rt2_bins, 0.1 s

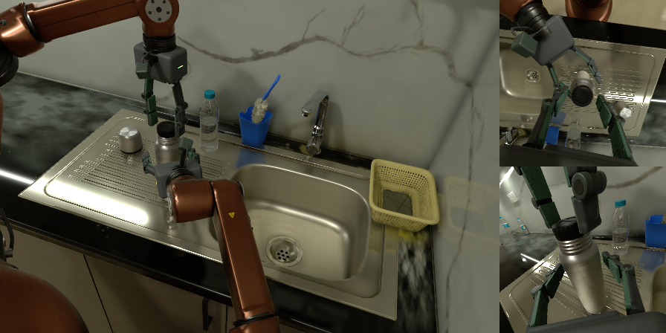R 481 471 126, 11 94 -31, 99 -11 0, 89. L 481 463 230, -1 1 -100, -59 81 2, 66. Camera 310 -251 711, 38 67 -64, 89 -44 7

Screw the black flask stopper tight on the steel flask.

0 128 128 128 128 128 128 79 128 128 128 128 128 128 133
